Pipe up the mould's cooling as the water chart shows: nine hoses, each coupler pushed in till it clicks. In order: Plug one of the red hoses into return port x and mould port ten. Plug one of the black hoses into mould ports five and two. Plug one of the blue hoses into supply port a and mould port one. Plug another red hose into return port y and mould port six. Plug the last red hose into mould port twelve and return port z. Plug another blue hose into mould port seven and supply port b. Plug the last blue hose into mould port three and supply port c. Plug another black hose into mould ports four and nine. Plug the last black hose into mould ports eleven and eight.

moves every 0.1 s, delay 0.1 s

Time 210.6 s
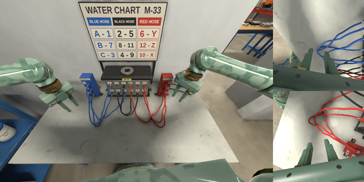C548 R554599324480597484439500579032e619551284 L418602312515598491554500584030e369533261

B496445555
B496444555
B496447552
B497450550
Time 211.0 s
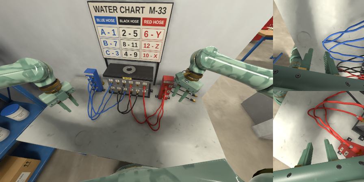C548 R554599324480597484439500579032e618551284 L418602312515598491554500584030e368533261

B497455544
B497461538
B497470530
B498478522
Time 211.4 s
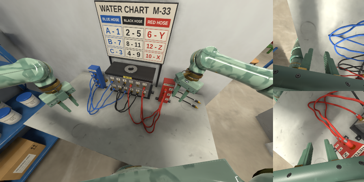C548 R553599324479597484439500579032e619551285 L418602312515599491554500584030e368533260

B499488513
hold
hold
hold
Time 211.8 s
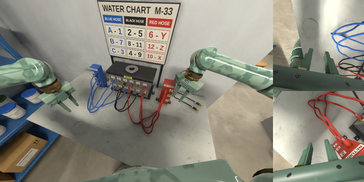C548 R554599324480597484439500579032e620551286 L418602312515598491554500584030e370533258

hold
L501499500
hold
hold
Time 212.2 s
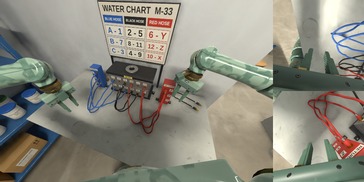C548 R554599324480597484439500579032e620551286 L418602312515598491554500584030e370533258

hold
hold
R508500498500492501500
R517501496499483501500
R526503495499476501500
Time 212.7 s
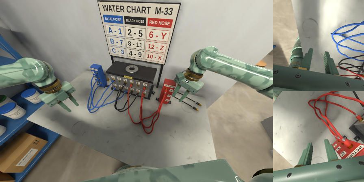C548 R555599324480597483436500577032e620551285 L418602312515598491554500584030e370533258

R532503495499470501500
R536503494498465501500
R539504493497462501500
R541506494497462501500
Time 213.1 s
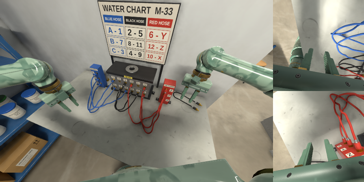C548 R567600322487596474410500544032e623551282 L418602312515598491554500584030e370533258

R542508497496462500500
R541514503496462499500
R541520509495462499500
R540526514495464498500
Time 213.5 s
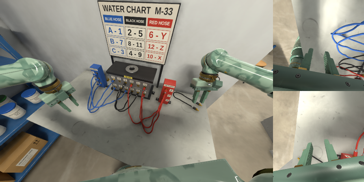C548 R585604321503594465400500490032e624552280 L418602312515598491554500584030e370533258

R537530519495466497500e489515510
R533538523495469496500
R527543526495474495500
R517542523496482495500
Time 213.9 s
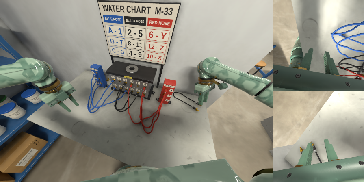C548 R600616329523590464417499444032e619559284 L418602312515598491554500584030e370533258

R508538519497489495500
R503529513498494496500
R500520509500496498500
R499510505501498499500
